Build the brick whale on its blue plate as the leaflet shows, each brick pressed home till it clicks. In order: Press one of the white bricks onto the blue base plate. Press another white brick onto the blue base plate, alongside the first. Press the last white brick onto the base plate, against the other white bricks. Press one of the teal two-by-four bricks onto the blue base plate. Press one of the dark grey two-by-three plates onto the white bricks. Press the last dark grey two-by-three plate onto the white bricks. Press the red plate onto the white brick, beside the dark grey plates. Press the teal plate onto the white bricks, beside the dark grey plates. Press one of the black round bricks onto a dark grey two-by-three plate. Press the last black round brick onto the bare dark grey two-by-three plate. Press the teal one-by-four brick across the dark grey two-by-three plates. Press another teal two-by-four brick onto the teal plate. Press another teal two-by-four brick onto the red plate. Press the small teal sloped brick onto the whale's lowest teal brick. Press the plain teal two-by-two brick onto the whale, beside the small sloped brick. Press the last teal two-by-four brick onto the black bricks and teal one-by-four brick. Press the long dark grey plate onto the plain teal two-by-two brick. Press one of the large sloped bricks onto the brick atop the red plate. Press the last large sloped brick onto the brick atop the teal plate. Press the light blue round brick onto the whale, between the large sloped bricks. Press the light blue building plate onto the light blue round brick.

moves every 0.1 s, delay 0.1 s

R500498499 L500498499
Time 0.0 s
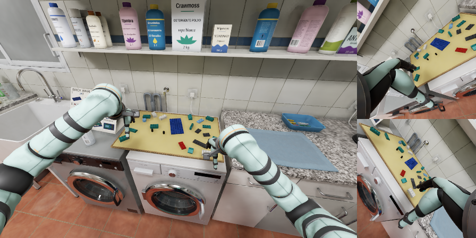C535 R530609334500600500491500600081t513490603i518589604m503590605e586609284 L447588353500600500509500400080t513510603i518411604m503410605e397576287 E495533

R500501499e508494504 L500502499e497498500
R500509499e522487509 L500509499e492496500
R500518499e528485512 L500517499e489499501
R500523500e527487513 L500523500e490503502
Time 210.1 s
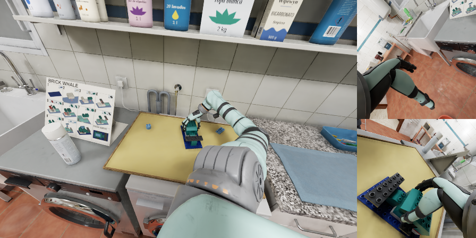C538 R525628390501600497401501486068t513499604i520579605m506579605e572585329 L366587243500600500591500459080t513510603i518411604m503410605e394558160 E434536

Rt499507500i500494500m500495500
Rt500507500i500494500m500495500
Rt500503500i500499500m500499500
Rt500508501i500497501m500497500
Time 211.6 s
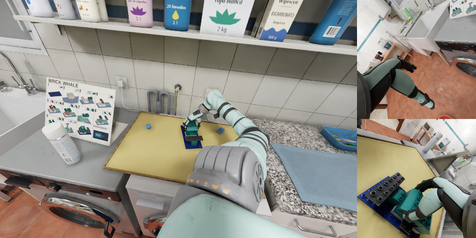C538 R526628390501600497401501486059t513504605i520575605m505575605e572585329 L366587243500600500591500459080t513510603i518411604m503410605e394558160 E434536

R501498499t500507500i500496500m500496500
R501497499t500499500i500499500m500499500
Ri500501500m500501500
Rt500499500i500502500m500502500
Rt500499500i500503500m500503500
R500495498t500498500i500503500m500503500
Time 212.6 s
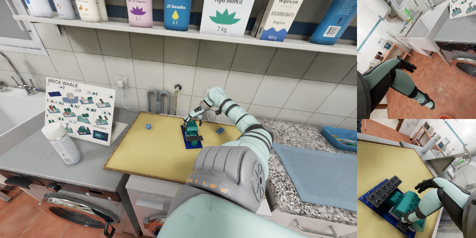C538 R528622390503600498401502487071t513497604i520581605m506581605e574582329 L366587243500600500591500459080t513510603i518411604m503410605e394558160 E434536

R526500498503500496500
R511506499
R502511499
R500513499
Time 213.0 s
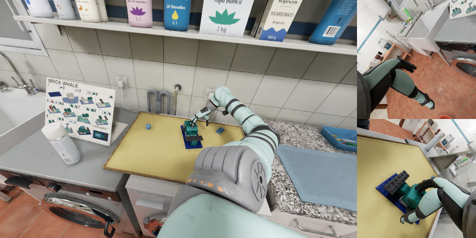C538 R536623390507600501401507487072t513497604i520581605m506581605e577580327 L366587243500600500591500459080t513510603i518411604m503410605e393558160 E434536

R502514498
R503515497m500502501
R504514498m500504502
R504513500
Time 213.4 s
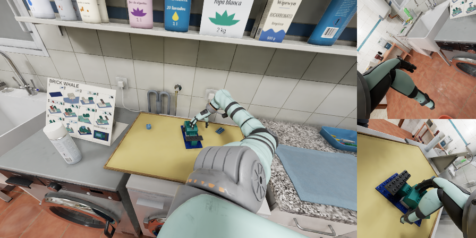C538 R536626390504600502401504487071t513497604i520581605m504579602e577583327 L366587243500600500591500459080t513510603i518411604m503410605e394559162 E434536

Rm501504504
Rm502504505
R503511501m502505505
R502506502m502506505
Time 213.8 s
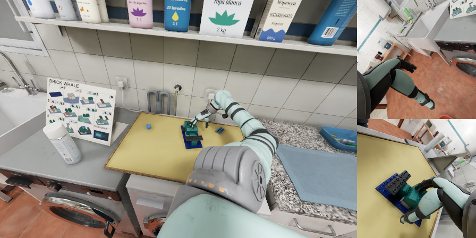C538 R536626390503600502401503487071t513497604i520581605m504580603e577583327 L366587243500600500591500459080t513510603i518411604m503410605e394559161 E434536

R501500503m502506505
R501495502m502507504
R500492501
R499493500m500504500
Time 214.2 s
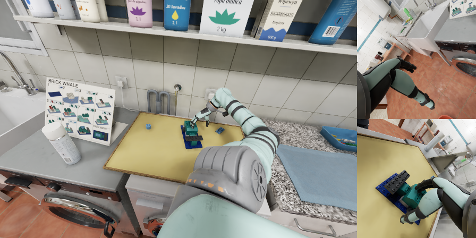C538 R537624390505600501401505487073t513497604i520581605m507583608e577581326 L366587243500600500591500459080t513510603i518411604m503410605e393558160 E434536

Rm499504499
R500496497
Rm499501498
R499498499500501500500t500503500i500497500m499501498
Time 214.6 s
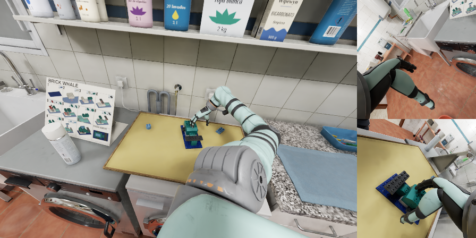C538 R536622390507600501401507487075t513497604i520581605m506588608e577580327 L366587243500600500591500459080t513510603i518411604m503410605e394558160 E434536

R489495502500505500500t500506500i500494500m499494498
R476491504500511500500m499491499
R458493506500519501500t500505500i500494500m500490499
R444497508501524502500t500501500i500499500m500498500
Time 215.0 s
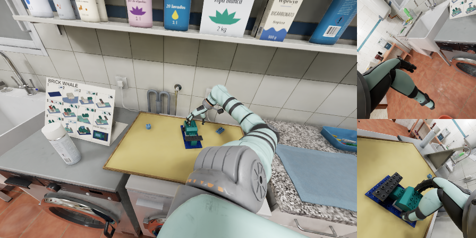C538 R529621391507600500400507499063t513502604i520576605m505580605e577579327 L366586243500600500591500459080t513510603i518411604m503410605e393558160 E434536

R438499510501527502500t500510500i500494500m500498500e483507513
R437500510501528502500t500503500i500498500m500498500e479505517
R437505510501528502500t500502500m500495500
R438511509502527503500m500495500
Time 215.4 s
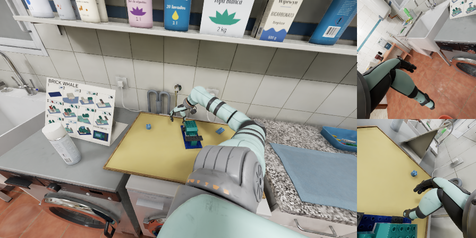C538 R502622396505600498408506539054t513508605i520571605m505577605e570581334 L366587243500600500591500459080t513510603i518411604m503410605e394558160 E434536

R439515509502527503500e465506521
R441518509502526502500e457513520
R444518509502525502500e453518517
R449516508502523502500e451522512
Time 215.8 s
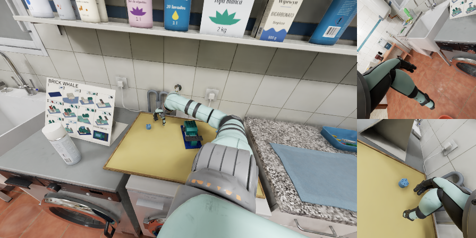C538 R475629401502600498430503571053t513507605i520572605m505573605e555583343 L366587243500600500591500459080t513510603i518411604m503410605e394558160 E434536

R461513505502517501500
R475510503502511501500
R488505500
R497500499501502500500
